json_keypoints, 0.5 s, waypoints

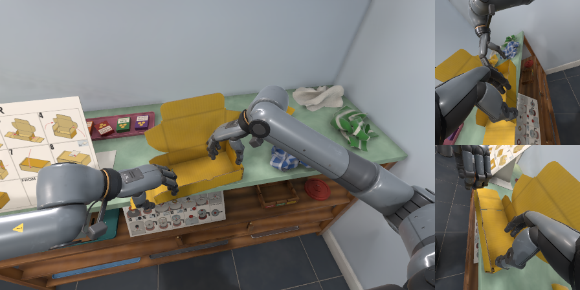R 512 -113 917, -9 -2 -100, 57 82 -7, 60, tips 17 9 124, 27 85 125, 6 85 125, -16 85 121. L 413 78 916, 9 -17 -98, -45 87 -19, 45, tips 17 -16 124, 26 -78 124, 6 -78 125, -15 -78 121. Base. Camera 128 -15 1395, 67 -13 -73, -19 -98 0
{"right": {"points": [522.8, -110.9, 1036.0, 489.5, -146.2, 919.2, 534.8, -80.4, 913.9], "thumb": [16.9, 8.5, 123.7], "index": [27.0, 85.0, 124.7], "middle": [5.6, 85.3, 124.8], "ring": [-16.0, 85.5, 120.7]}, "left": {"points": [402.8, 98.0, 1034.1, 398.8, 106.6, 910.1, 428.1, 49.8, 922.3], "thumb": [16.7, -16.0, 123.6], "index": [26.4, -77.6, 124.3], "middle": [5.6, -77.5, 124.6], "ring": [-15.4, -78.2, 120.9]}, "base": [0.0, 0.0, 0.000]}

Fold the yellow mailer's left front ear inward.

{"right": {"points": [506.7, -84.8, 1031.5, 451.8, -99.9, 918.6, 524.3, -68.6, 907.3], "thumb": [17.0, 8.6, 123.7], "index": [27.3, 84.3, 125.3], "middle": [5.6, 85.3, 125.1], "ring": [-16.2, 85.7, 120.8]}, "left": {"points": [404.4, 154.1, 993.5, 401.7, 164.3, 869.7, 415.1, 102.1, 881.1], "thumb": [16.8, -16.6, 123.6], "index": [26.1, -77.1, 124.5], "middle": [5.6, -77.4, 124.5], "ring": [-15.6, -78.2, 120.9]}}
